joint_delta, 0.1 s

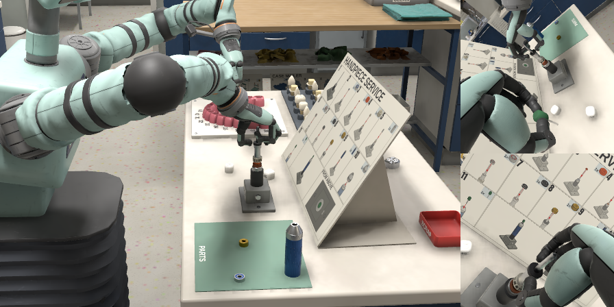R joints 117 64 -95 123 -131 71 -102, 498 -81 126, 2 21 -98, 100 0 2, 13, tips 14 21 91, 14 57 91, 5 37 63. L joints 85 71 -46 113 131 -84 18, 455 129 184, 0 0 -100, -34 94 0, 4, tips 15 -27 90, 16 -48 92, 5 -38 54. Torso joints 209. Base. Camera 367 -1280 642, 6 91 -40, 100 -6 0

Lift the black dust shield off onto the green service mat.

R500500500500500500500497t500501500i501495500m500500500 L500500500500500500500496t500497499i500504498m500500500 B500500500
